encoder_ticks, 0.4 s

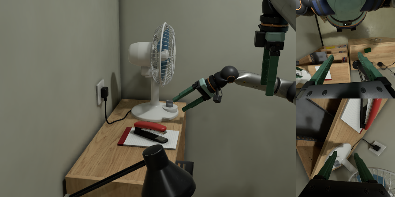R joints 79 88 -63 105 -107 56 -91, 530 -473 87, 80 -5 -60, 56 40 72, 56. L joints 155 -2 -99 55 -27 115 -113, 283 -26 318, 0 0 -100, 0 100 0, 80. Torso joints 367. Camera 438 843 577, 16 -93 -34, -99 -17 0
2942,3047,1332,3242,836,2680,1014,56,3809,2025,918,2679,1737,3359,765,80,367

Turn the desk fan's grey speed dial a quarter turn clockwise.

2914,3137,1314,3123,1144,2560,987,56,3809,2025,917,2679,1737,3359,765,80,367
